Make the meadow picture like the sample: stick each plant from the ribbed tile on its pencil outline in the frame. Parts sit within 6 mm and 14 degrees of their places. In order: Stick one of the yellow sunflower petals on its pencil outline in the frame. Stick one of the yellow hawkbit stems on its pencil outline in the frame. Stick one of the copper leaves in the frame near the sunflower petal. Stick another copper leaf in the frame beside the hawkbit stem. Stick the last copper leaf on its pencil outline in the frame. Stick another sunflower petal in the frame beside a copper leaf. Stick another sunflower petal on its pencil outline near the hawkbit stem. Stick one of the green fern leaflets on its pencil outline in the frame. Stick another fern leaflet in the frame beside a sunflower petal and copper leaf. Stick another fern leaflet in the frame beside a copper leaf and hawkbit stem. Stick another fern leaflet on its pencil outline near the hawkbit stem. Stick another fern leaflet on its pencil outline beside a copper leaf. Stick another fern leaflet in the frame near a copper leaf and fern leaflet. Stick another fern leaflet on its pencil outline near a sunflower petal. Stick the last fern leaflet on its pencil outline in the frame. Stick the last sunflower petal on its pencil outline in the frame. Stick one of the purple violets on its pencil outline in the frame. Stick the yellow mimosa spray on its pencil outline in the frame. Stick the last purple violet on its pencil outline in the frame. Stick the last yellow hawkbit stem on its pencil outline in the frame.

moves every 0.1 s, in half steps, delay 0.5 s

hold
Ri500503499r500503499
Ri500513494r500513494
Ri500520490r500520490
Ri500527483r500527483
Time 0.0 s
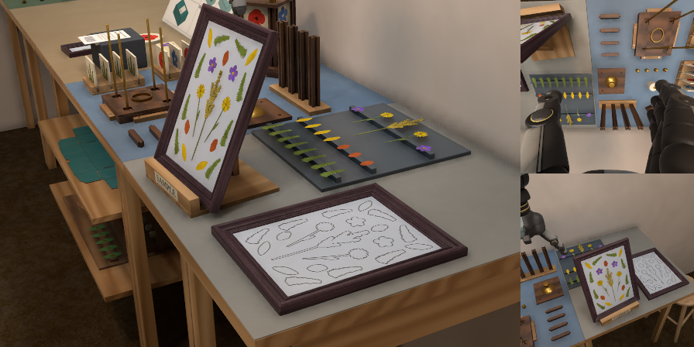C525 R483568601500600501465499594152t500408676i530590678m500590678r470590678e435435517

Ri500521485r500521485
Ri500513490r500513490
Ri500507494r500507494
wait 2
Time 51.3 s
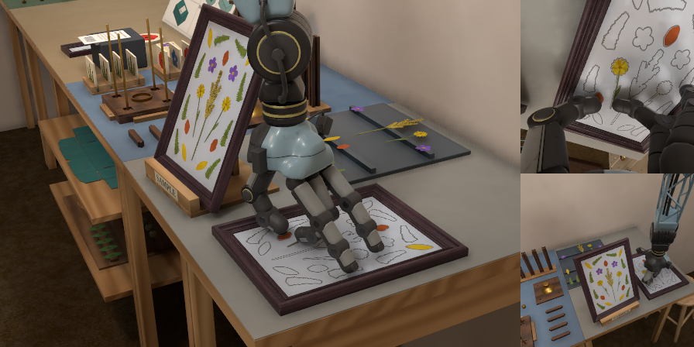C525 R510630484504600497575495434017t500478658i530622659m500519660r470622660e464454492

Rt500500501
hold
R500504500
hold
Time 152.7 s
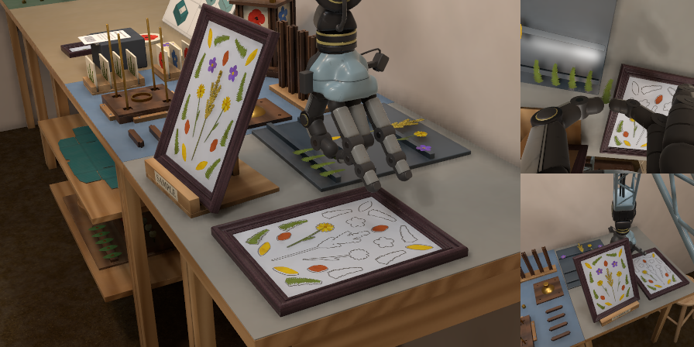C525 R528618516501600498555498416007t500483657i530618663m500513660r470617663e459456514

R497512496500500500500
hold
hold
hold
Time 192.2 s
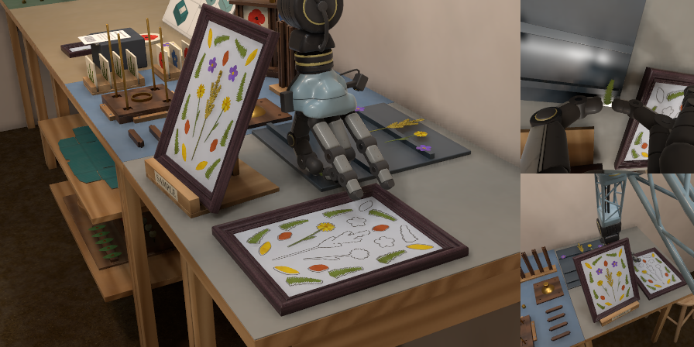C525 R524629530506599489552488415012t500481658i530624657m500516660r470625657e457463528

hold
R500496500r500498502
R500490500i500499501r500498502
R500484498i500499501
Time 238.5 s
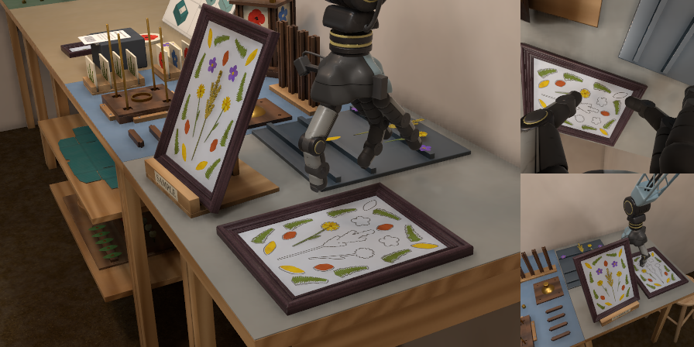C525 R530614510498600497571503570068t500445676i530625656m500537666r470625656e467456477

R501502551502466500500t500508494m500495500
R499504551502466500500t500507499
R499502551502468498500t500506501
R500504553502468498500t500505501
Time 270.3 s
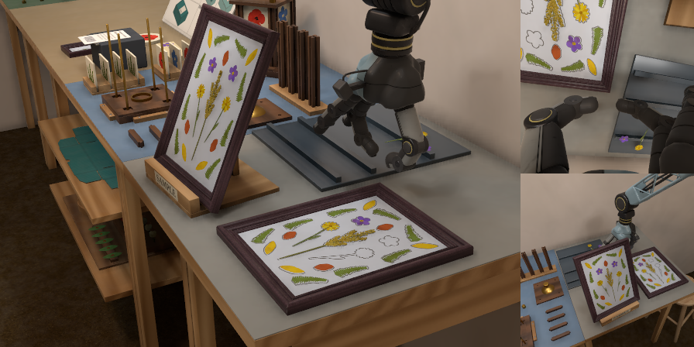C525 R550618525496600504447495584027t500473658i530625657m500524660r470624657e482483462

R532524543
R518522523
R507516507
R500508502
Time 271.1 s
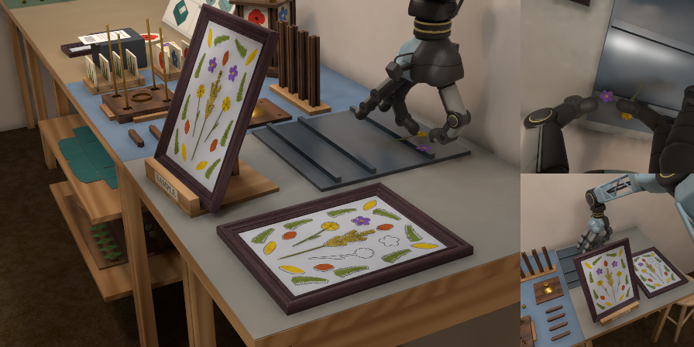C525 R569623552499600500440499580027t500474658i530625657m500524660r470624657e489504487

R502522500500502500500
R500522500
R500514500e503514495
R500508498
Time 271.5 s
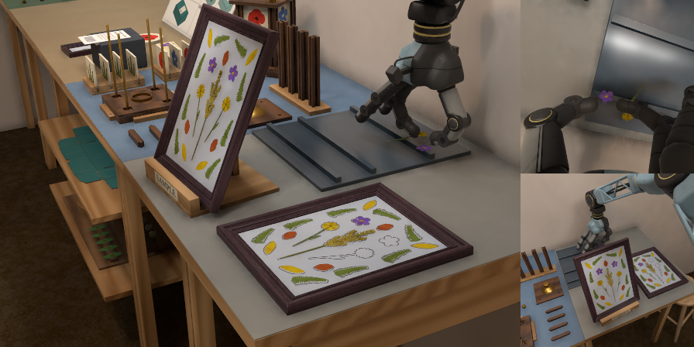C525 R569624552499600500440499580027t500474658i530625657m500524660r470624657e489504487

hold
hold
hold
Rt500503500m500497500
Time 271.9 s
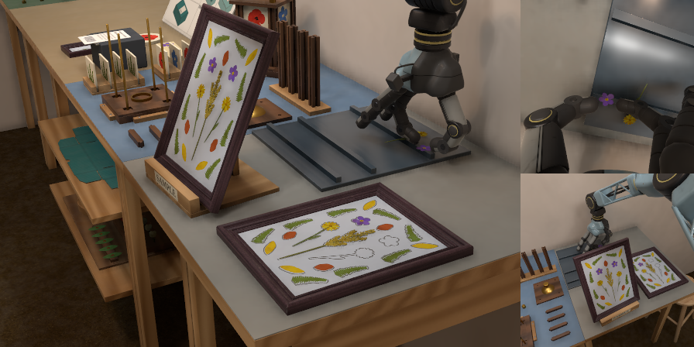C525 R570628552499600500441499580027t500474658i530625657m500524660r470624657e490507487

Rt500505500m500495500
hold
Rm500496500
Rt500503501m500496501
Rt500498500i500498501m500499500r500499501
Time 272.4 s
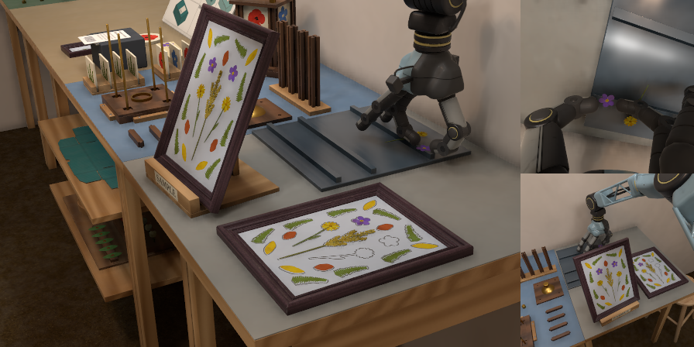C525 R570628552499600501441499580027t500474658i530625657m500524660r470624657e490507487

Ri500496503r500498502
R498504500i500495504r500498503
R500500500t500501500i500497503m500499500r500497503
Rm500499500r500495504
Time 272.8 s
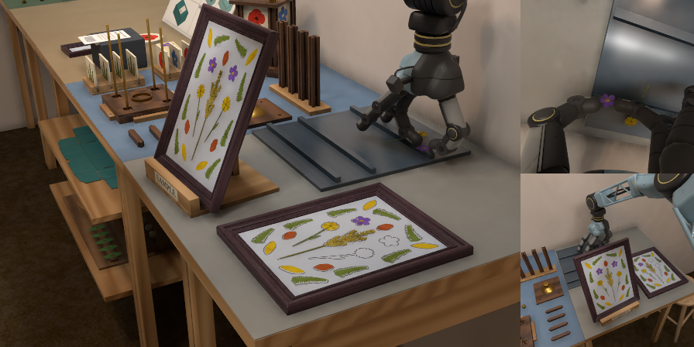C525 R570628552500600500441499580019t500478658i530625657m500520660r470624657e490507487

R500496500i500498502
R498492500i500498502r500497502
R500488498m500498500r500498502
R499482494
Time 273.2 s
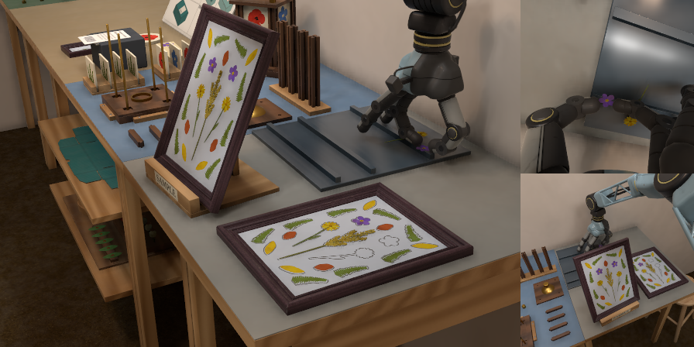C525 R570628552499600500441499580019t500477657i530620660m500519659r470622659e490507487

R493476483
R485472464502500500500m500498499
R479472441
R471474420
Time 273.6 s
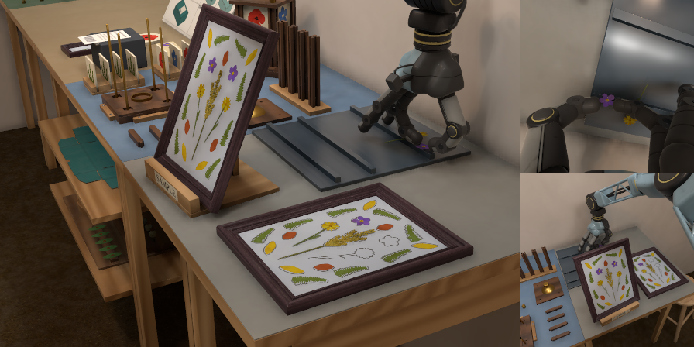C525 R570627552499600500441499580018t500477658i530618662m500519660r470618662e489506487

R465480409
R464486405502498502500
R464492405503498504500e481466418
R465494407e479472418
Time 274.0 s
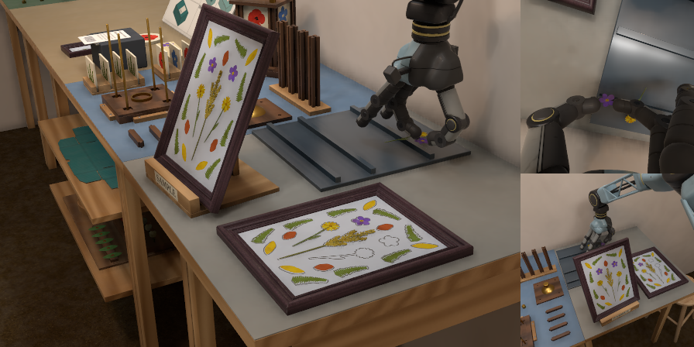C525 R567621544500600501441499580018t500477658i530618663m500519660r470617663e488498479

R465498407501498504500e476472425
R465498407
R464504405
R464508405502500502500
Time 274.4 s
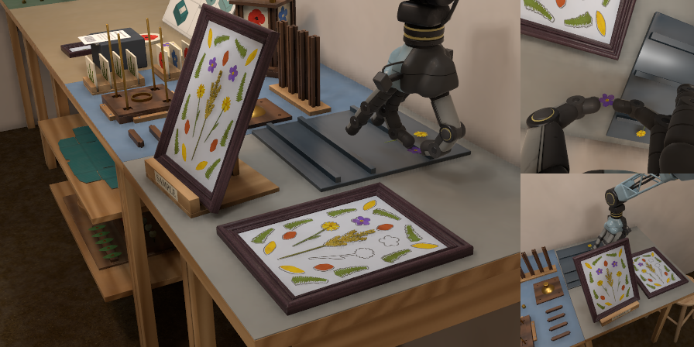C525 R559618524500600502440498580018t500477658i530618663m500519660r470617663e484487462

R465514407503498504500
R468518412
R473526428
R480532449e491514463
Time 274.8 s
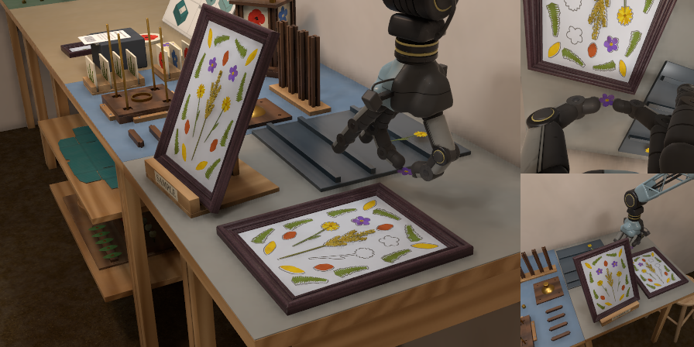C525 R552618504499600503439497579018t500477658i530618663m500519660r470617663e478480447

R488532470e500520476
R496522489e502514491
R498512498e504508499
Re502502502
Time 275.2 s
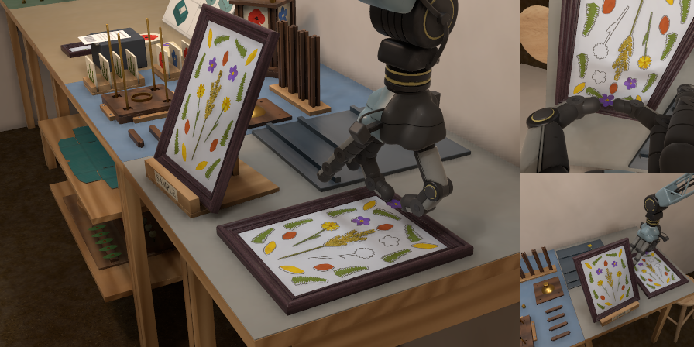C525 R545622485497600504438495579018t500477658i530618663m500519660r470617663e473478434

hold
hold
hold
R500508502502498500500
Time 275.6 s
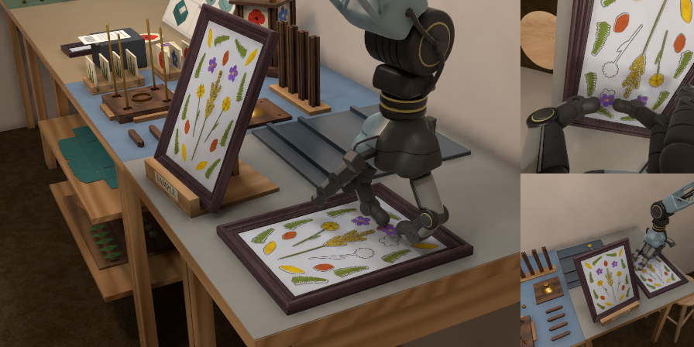C525 R544627481497600504438495579018t500477658i530618663m500519660r470617663e473482431

R501516504
R500516502500498500500
R500510502
hold
R500502498
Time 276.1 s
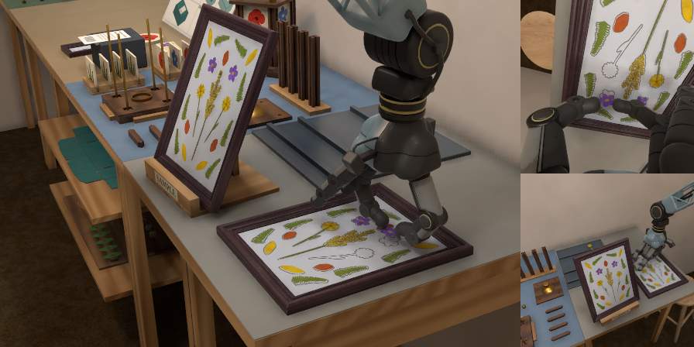C525 R544627481497600504438495579018t500477658i530618663m500519660r470617663e474482431

hold
hold
hold
R500502500t500501500m500499500
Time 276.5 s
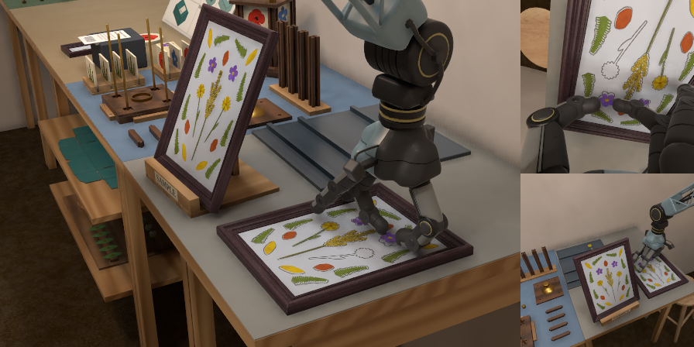C525 R544630482497600504437495578018t500477658i530618663m500519660r470617663e475484431

R500500500t500499500m500501500
hold
R500496500t500498500m500502500
R500496500t500496500i500503497m500505500r500503497
Rt500497500i500505496r500505496
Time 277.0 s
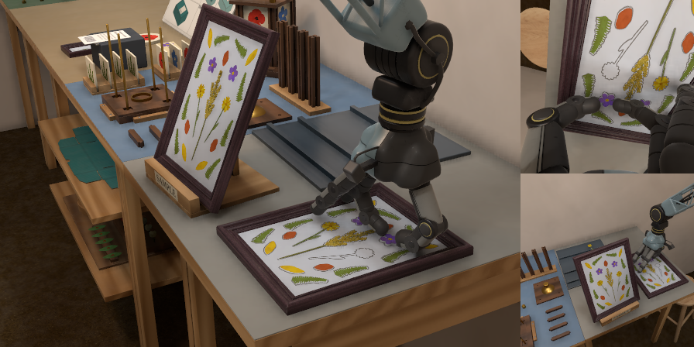C525 R544631481497600504437495578018t500477658i530618663m500519660r470617663e475484431

Ri500505495r500506495
Ri500504497
Rr500502498
R498500502i500504496
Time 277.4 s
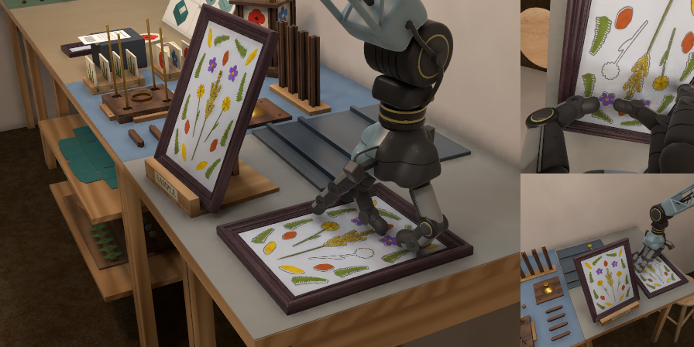C525 R544630481497600504437495578022t500475658i530618662m500521660r470618663e475483431

R492498510500500502500r500501499
R485498517502500502500
R484498521502500502500i500504496
R483500519503500504500
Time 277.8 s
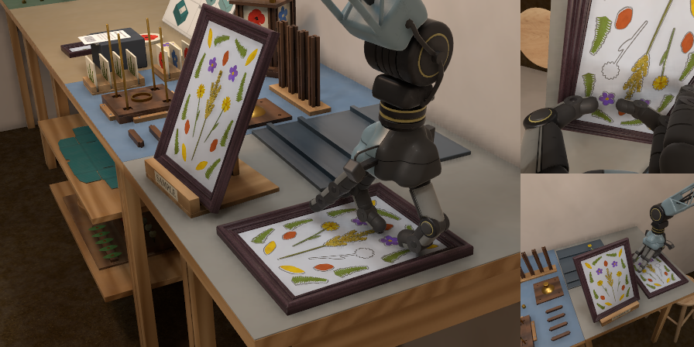C525 R544630481497600504437495578027t500473658i530622660m500524660r470623658e475483431

R490504514t500501500
R497510505
hold
hold
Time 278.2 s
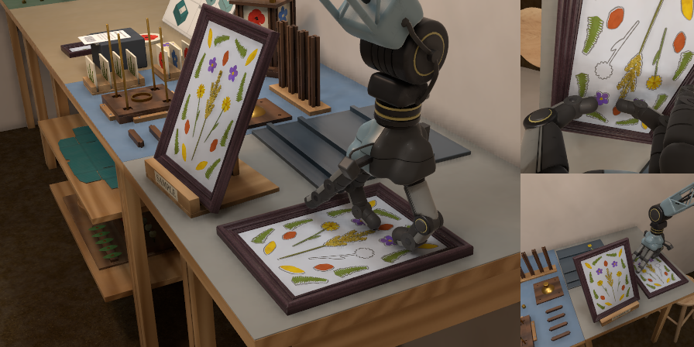C525 R541630484496600505437493578027t500473658i530621660m500524660r470624657e475483432

R502496502
R507490503
R523488504
R536492506
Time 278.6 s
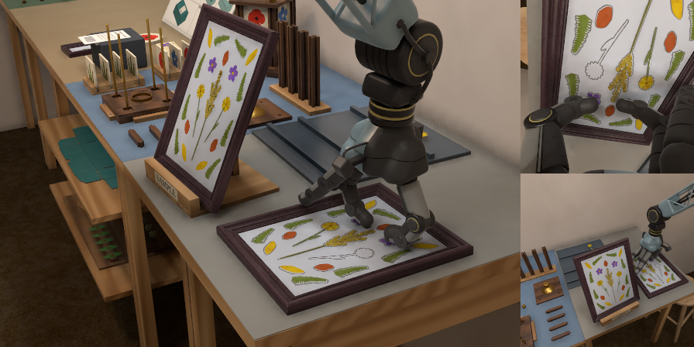C525 R540631486495600506438492578026t500474657i530621660m500524660r470624657e475483432

R536502508
R530510507
R517510503
R506510499
R500508498
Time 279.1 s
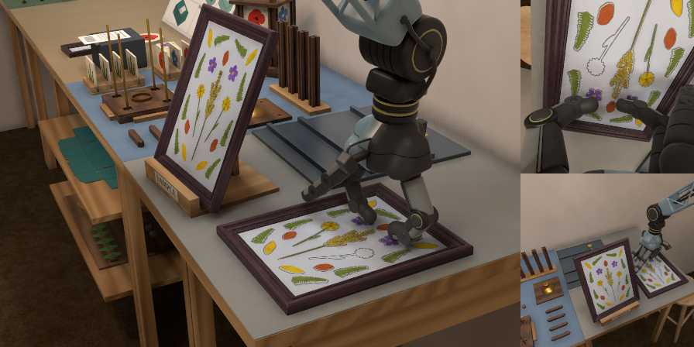C525 R543629487495600506437492578027t500474658i530621660m500524660r470624657e476484433

hold
Rt500499501
hold
R498500502t500500501i500503497m500498500
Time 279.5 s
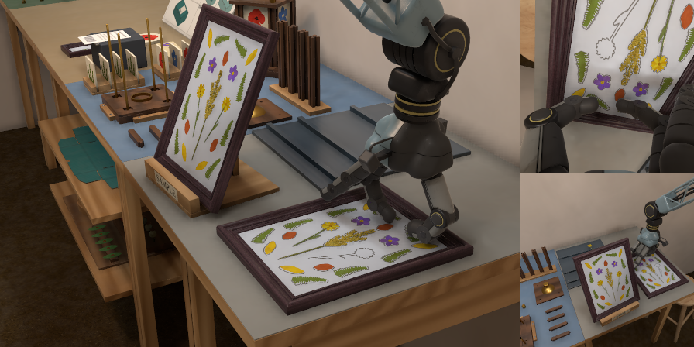C525 R548630488494600506437492578027t500474658i530621660m500524660r470624657e478488434

R499494504t500503501m500496500
R499484508t500500501i500502498m500498499r500498501
R505472526500502500500t500501500i500502498m500498499r500496503
R510464545500504498500i500501499r500496504
R515464570498506498500t500502500i500505495m500499501r500503498
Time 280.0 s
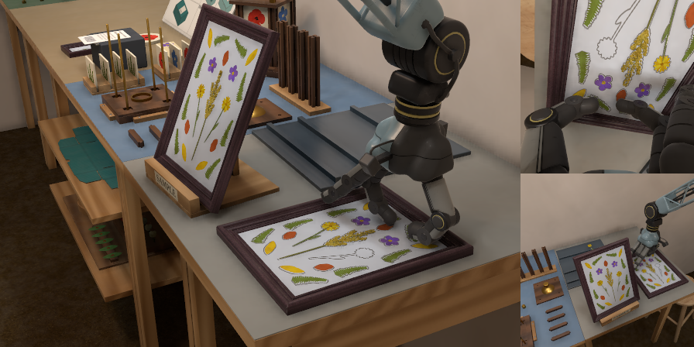C525 R549631488495600506437492578026t500475657i530621660m500524660r470624657e478488435

R518468588498508498500t500500499i500505496m500499500r500501499e515494558
R520476598498510498500t500501500i500504497m500499500
R520482598498512498500i500505495r500502498
R520484600498512498500t500501500i500502498m500499500r500504497
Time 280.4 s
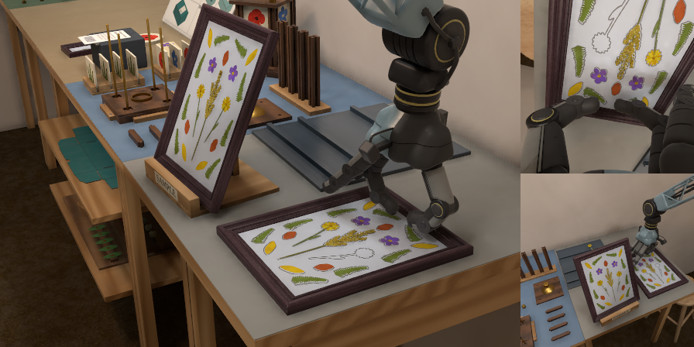C525 R550626493496600506438492578021t500476658i530619662m500521660r470621660e478485438

R521488602498512498500i500499501m500499500r500503497
R522492600498512498500t500501500i500502498r500504496
R522494600497510496500
R521496602497510496500e514526579
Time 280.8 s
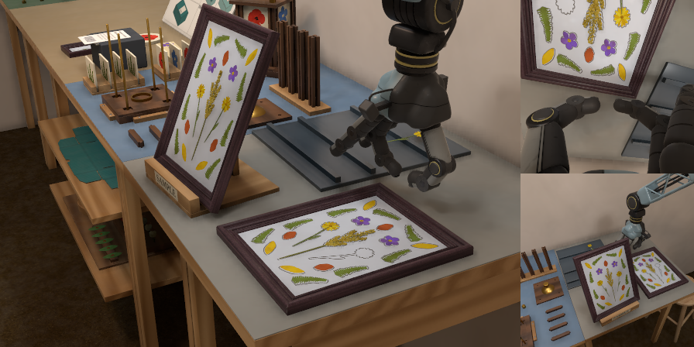C525 R554620513497600505445494583020t500477658i530622659m500520660r470619662e481484452

R518500600498510498500i500503497
R520508596498510498500i500503497m500501500
R520512590498508498500
R515520572500506498500
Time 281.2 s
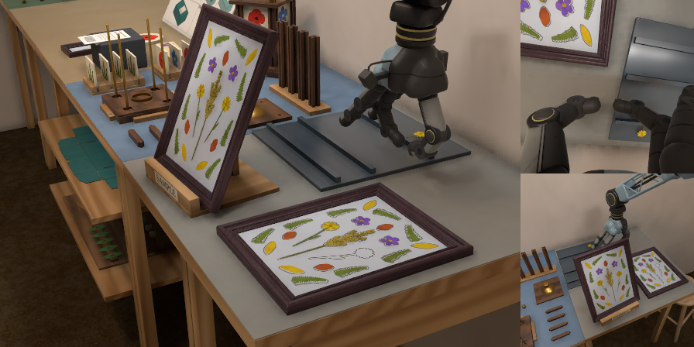C525 R558618535498600503452496588018t500478658i530622660m500519660r470624658e484487470

R511524549500504498500i500503497
R505522526
R502516510i500503497
Ri500503497
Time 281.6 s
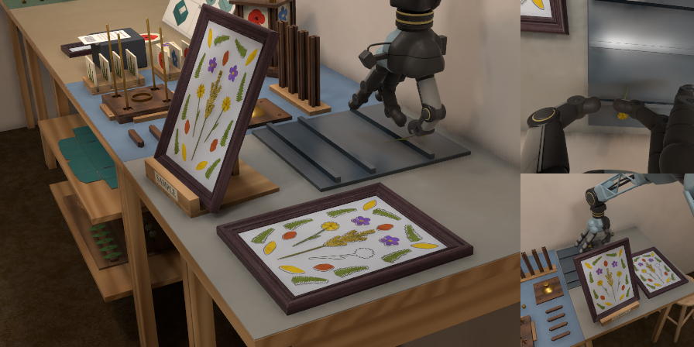C525 R562619556498600501459498591019t500478658i530620661m500520660r470624657e487496488

R500500498i500506494
hold
hold
R500512498
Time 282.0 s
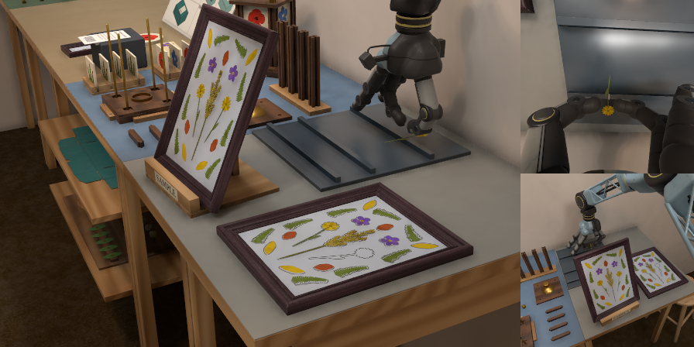C525 R564624564499600501460499592019t500478658i530618663m500520660r470625657e487502495

R500524498500500498500
R500524500
R500516500
hold
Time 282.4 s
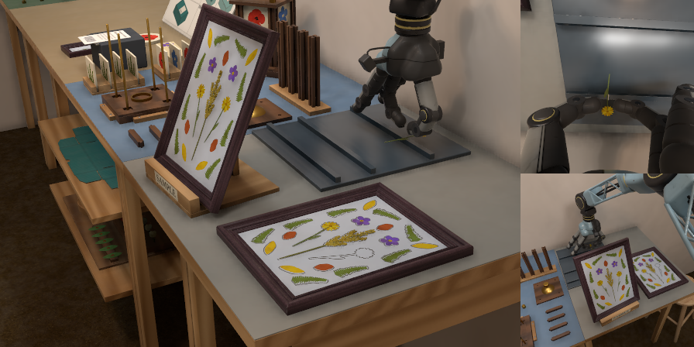C525 R564624564499600501460499592019t500478658i530619662m500520660r470625657e487502495

hold
hold
Rt500503500m500497500
Rt500504500m500496500
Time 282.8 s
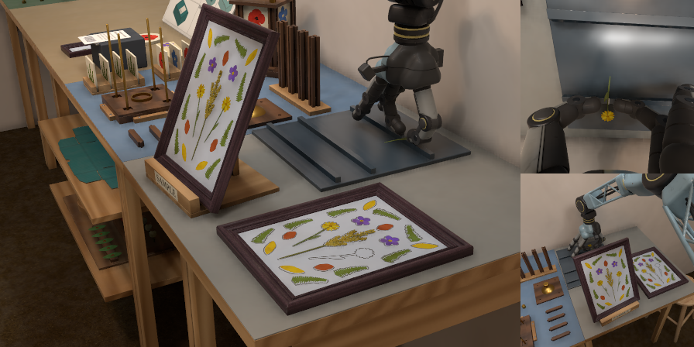C525 R564628563500600501460499592019t500478658i530619662m500520660r470625657e488504495

Rm500496500
Rt500504501m500496501
Rm500496501
Rt500503501m500496501
Rt500504500m500495500
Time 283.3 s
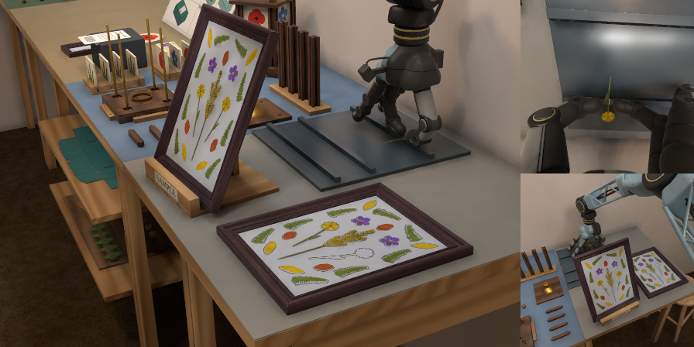C525 R564628563500600501460500592014t500480657i530619662m500518659r470625657e488504495

Rt500504500m500495500
Rt500504500m500495500
Rt500499500m500499500
Rt500500499i500505496m500498499r500498502
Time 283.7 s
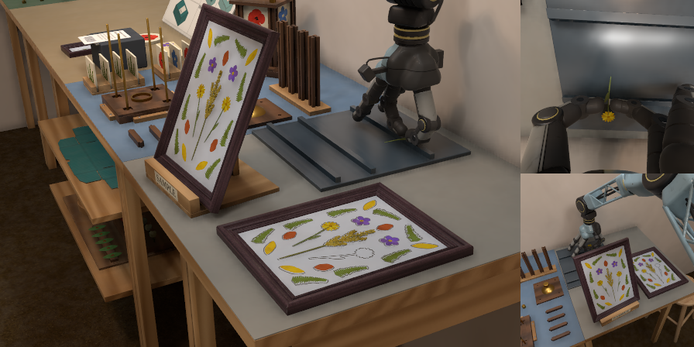C525 R564628563500600501460500592006t500484658i530619662m500513660r470625657e488504495

Ri500503497r500496504
Ri500502498m500499499r500495504
Ri500501499
R500500498
Rr500498501
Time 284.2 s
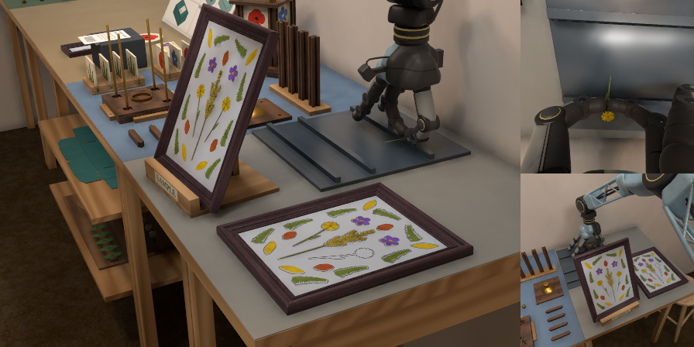C525 R564628563500600501460499592001t500486658i530619662m500510660r470624657e488504495

R500496500i500503498
R500492500r500499501
R498488498
R497484494
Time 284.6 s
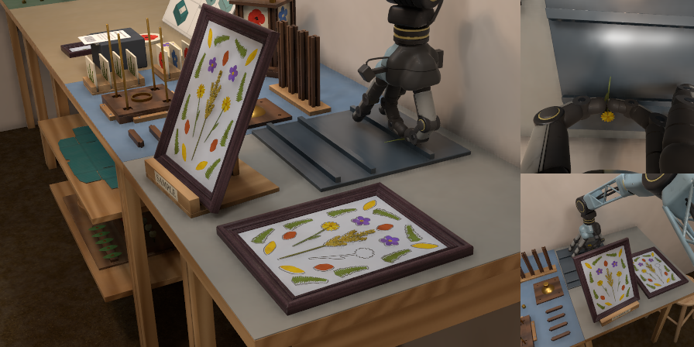C525 R564628563500600501460499592001t500486657i530618663m500510660r470619661e488504495

R492478481500502500500
R483474462i500499500
R475472442502504502500e493452440
R468476423502506502500i500498502e489446427
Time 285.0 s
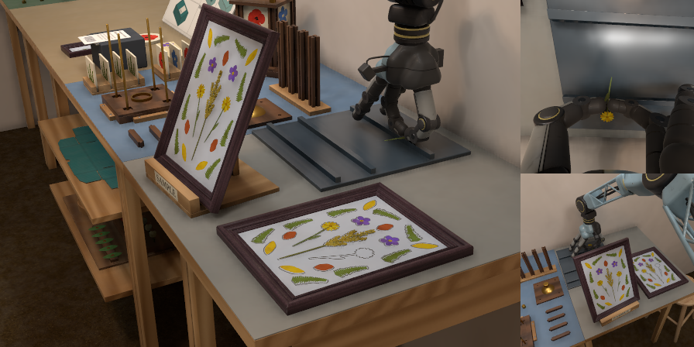C525 R564627563500600501460499592001t500486657i530620661m500510660r470618662e488503495

R461482410500508502500e484442426
R459486408500510502500
R459490408502510502500i500501499
R460494406502510502500
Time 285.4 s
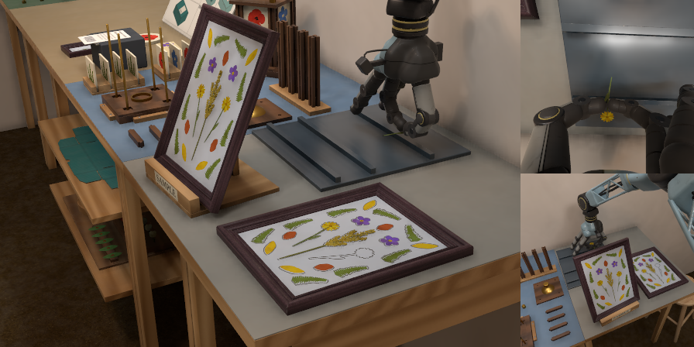C525 R561622558500600501461499592001t500486657i530619662m500510660r470618663e486494487

R460494406500510502500
R459496408500510502500
R459498408500510502500
R461500408500510502500
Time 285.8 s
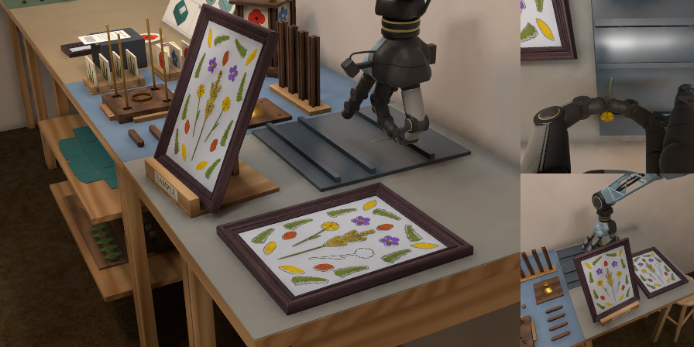C525 R553619538500600502467498595001t500486657i530618663m500510660r470618663e482482472

R461502408500512502500e472474438
R461504408500512502500
R461504408502510502500
R459508408502508502500
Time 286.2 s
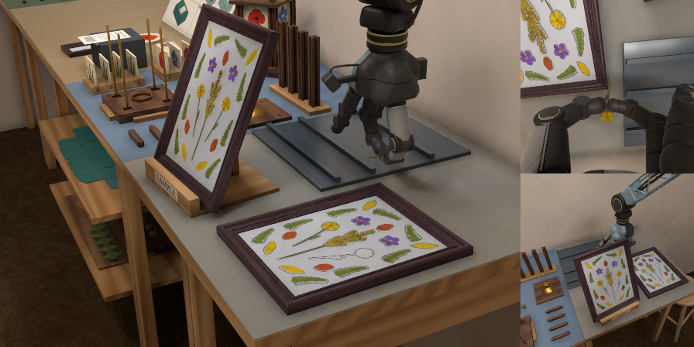C525 R544618518500600503475497597001t500486657i530617663m500510660r470618663e476472459

R459514410500508502500
R464520413500508500500
R471526428500506500500
R476530447
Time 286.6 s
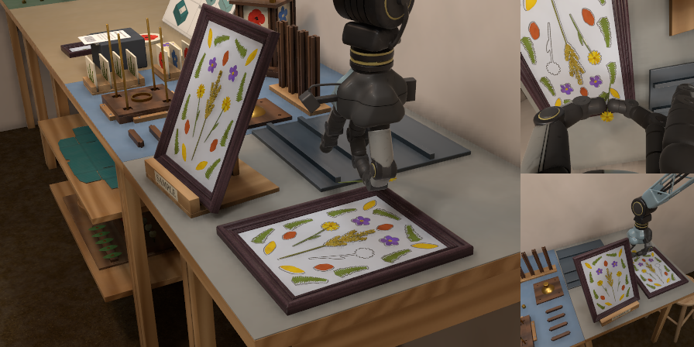C525 R536618497500600504483496598001t500486657i530617664m500510660r470618663e470466445

R484528468500502502500
R493522485
R499512496
hold
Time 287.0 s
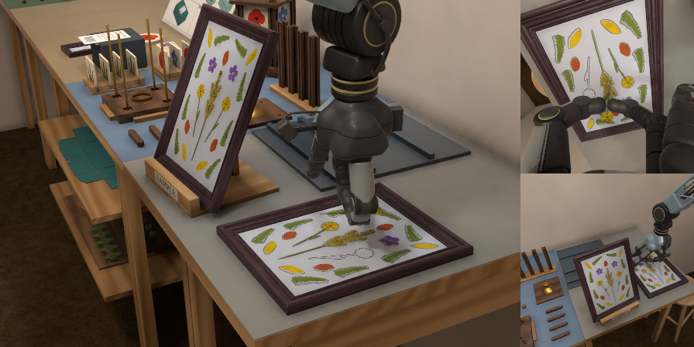C525 R528622478500600505489495599001t500486657i530617664m500510660r470618663e465464435

hold
hold
R500508498500496500500
R500516498500494500500
